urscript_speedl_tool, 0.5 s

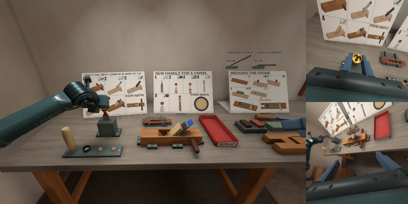R 333 178 218, -51 61 60, 85 43 30, 110. L -240 279 516, -1 63 77, 100 0 1, 25. Base. Camera 452, 0 44 90, 100 0 0

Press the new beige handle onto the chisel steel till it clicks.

speedl(in_tool([0.000, 0.000, 0.000, 0.00, 0.00, 0.00]), a=5) # right
rq_move(0) # right
speedl(in_tool([-0.001, 0.000, 0.001, 0.00, 0.00, 0.00]), a=5) # left
rq_move(159) # left
set_base([0.000, 0.000, 0.000])
